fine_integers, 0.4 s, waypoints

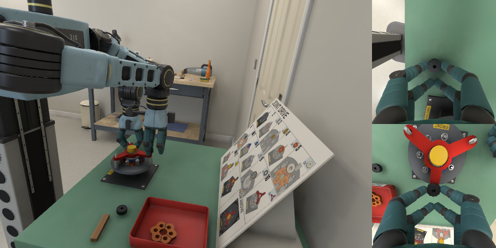R 441 -30 99, 0 0 -100, -19 98 0, 21, tips 18 -19 130, 19 18 131, -19 7 127, -19 -6 127. L 291 101 17, 0 0 -100, 98 22 0, 20, tips 19 19 131, 19 -17 131, -19 -6 128, -19 7 128. Base. Camera 647 -584 403, -20 92 -34, 97 24 9
44065,-2951,9863,-3055,31241,-52,2113,1808,-1918,13020,1857,1815,13084,-1857,674,12727,-1857,-645,12724,29137,10137,1680,-19624,-24520,25,2002,1860,1891,13127,1857,-1731,13104,-1857,-634,12764,-1857,684,12773,0,0,0

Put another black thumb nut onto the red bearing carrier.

42781,-1601,9848,-17716,25923,-24,2997,1808,-2418,13020,1857,2215,13084,-1857,1074,12727,-1857,-1045,12724,29126,10136,1701,-19628,-24524,26,520,1860,961,12860,1857,-169,12519,-1857,-310,12607,-1857,292,12593,0,-7,0
